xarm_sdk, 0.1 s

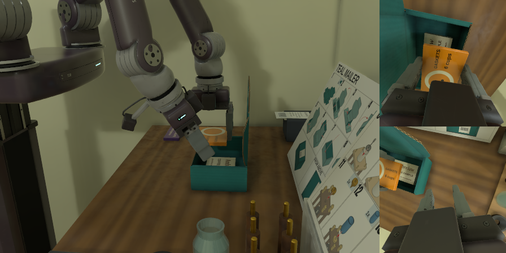R 477 -213 958, 42 31 -85, 46 -88 -10, 41. L 477 -19 916, 1 0 -100, -100 0 -1, 82. Base. Camera 565 -874 1225, -16 94 -31, 99 15 -4
right.set_servo_cartesian([476.8, -212.5, 958.4, -173.4, -30.8, 23.8])
right.set_gripper_position(371)
left.set_servo_cartesian([477.3, -18.9, 916.2, -179.3, 0.1, -90.0])
left.set_gripper_position(740)
base.move(0.0, 0.0, 0.0)

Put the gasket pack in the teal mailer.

right.set_servo_cartesian([477.0, -212.5, 958.2, -173.4, -30.8, 23.8])
left.set_servo_cartesian([495.7, -18.6, 883.1, -179.3, 0.1, -90.0])
left.set_gripper_position(663)
base.move(0.2, 0.0, 0.0)
